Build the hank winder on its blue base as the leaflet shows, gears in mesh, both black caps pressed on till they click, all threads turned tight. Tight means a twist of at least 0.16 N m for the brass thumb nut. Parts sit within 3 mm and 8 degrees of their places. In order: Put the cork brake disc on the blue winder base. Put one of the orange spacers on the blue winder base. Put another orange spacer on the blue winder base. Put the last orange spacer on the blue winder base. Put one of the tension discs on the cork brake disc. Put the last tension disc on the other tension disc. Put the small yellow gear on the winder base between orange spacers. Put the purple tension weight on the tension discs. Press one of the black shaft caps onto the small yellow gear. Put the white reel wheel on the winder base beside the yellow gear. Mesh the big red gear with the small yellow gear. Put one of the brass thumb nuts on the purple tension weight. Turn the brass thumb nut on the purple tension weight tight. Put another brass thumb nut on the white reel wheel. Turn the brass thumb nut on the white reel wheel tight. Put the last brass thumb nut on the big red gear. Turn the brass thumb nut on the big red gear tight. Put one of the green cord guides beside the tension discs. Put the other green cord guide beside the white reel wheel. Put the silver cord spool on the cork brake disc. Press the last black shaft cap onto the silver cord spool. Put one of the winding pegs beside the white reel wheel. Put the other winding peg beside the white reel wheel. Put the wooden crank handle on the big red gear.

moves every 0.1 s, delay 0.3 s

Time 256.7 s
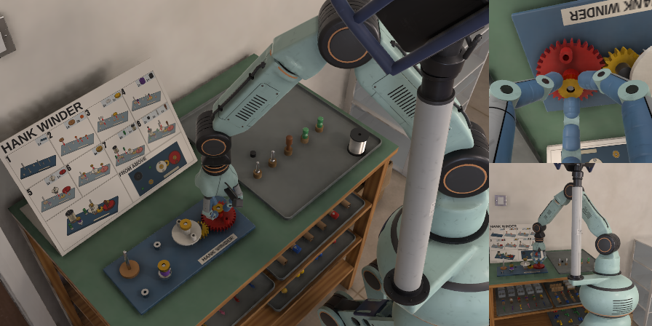C550 R481779451500600500400500494019t500482646i516508646m486510646e541653453

R500499499501529500500
R500499499500529500500
R500499500500529500500
R500499500500529500500
R500499500500529500500
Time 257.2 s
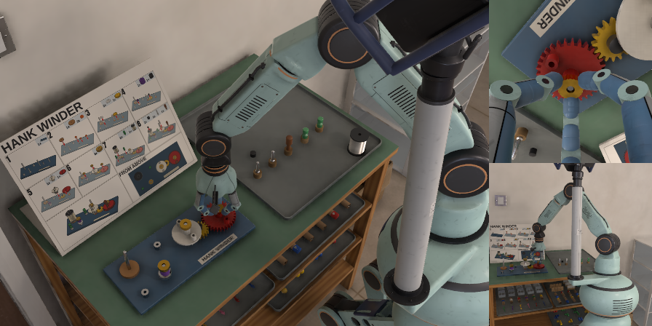C550 R481779451500600500415500553019t500482646i515509646m485509646e541653453

R500499500500530500500
R500499500501530500500
R499499500501530500500m526478477
R499499500500528501500
R499499500500521501500i467489478m524475478
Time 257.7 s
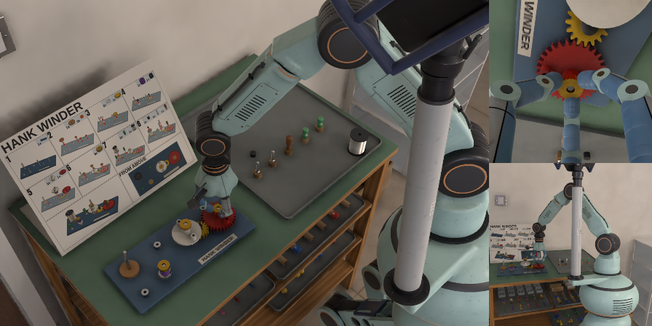C550 R481779451500600500451500587019t500482646i516507646m486510646e541653453

R500499500500514500500i468491479m524473477
R501499500500511500500i468493479m523471476
R501499500500510500500
R501499500501510500500i468495479m522469476
R501499500501510500500t501526484i467496480m521468476
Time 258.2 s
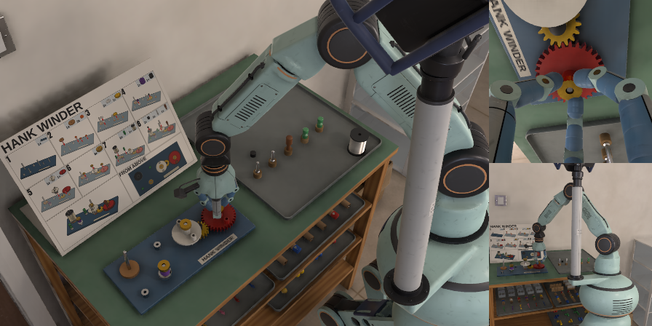C550 R481779451500600500497500600019t500483646i516503645m488514646e541653453

R501499500500510500500t501526484i467498480m520467476
R500500500500498500500
Rt501526485i467499481m520466476
Rt501526485i468499481m520465475
hold
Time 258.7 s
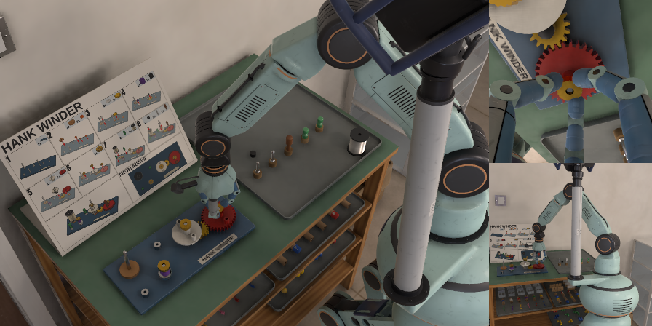C550 R481779451500600500515500599019t500483646i516502645m488514646e541653453

Rt501526485i468499482m521464475
Rt501517491i478498489m519476483
R501499500t500504498i494500498m504494498
R501498500t500499500i501501500m499501500
R501498500t500497500i503502500m497501500
